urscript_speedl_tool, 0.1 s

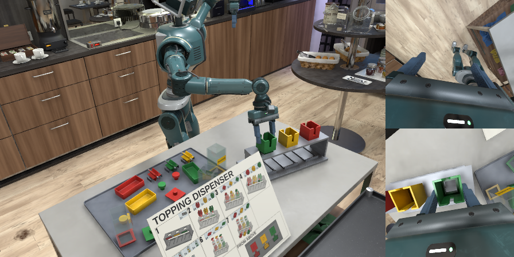R 249 662 1032, 10 96 -27, -91 -1 -40, 55. L 227 401 1914, 0 100 0, -18 0 -98, 110. Base. Camera 831, -3 50 86, 100 6 0

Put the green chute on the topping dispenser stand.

speedl(in_tool([-0.009, 0.002, 0.025, 0.00, 0.00, 0.00]), a=5) # right
rq_move(138) # right
speedl(in_tool([0.000, 0.000, 0.000, 0.00, 0.00, 0.00]), a=5) # left
rq_move(0) # left
set_base([0.000, 0.000, 0.00])
